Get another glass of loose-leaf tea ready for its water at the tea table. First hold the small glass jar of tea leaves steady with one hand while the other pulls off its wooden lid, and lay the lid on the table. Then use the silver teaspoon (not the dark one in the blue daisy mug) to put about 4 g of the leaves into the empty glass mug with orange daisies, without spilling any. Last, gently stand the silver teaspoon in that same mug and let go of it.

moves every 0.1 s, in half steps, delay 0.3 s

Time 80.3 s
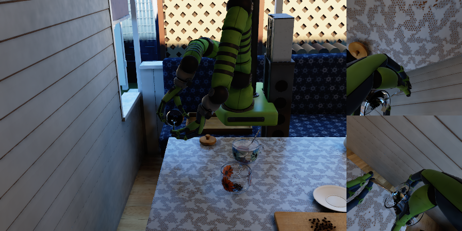C521 R497638604517598503402517494083t514490644i524588644m506589645e538577699 L494641576405529513468408476000t515464646i524453643m506450644e567522612

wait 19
Lt505482498i496512494
hold
hold
hold
hold
hold
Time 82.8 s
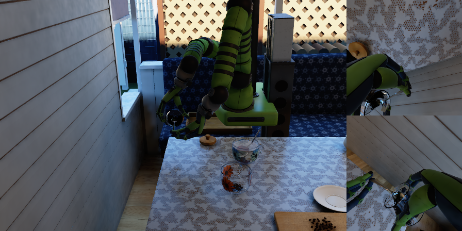C521 R497638604517598503402517494083t514490644i524588644m506589645e538577699 L494641576405529513468408476000t516464646i523453644m506450644e567522612

hold
hold
hold
hold
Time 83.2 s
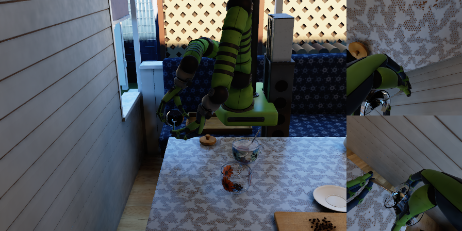C521 R497638604517598503402517494083t514490644i524588644m506589645e538577699 L494641576405529513468408476000t516464646i523453644m506450644e567522612

hold
hold
hold
hold
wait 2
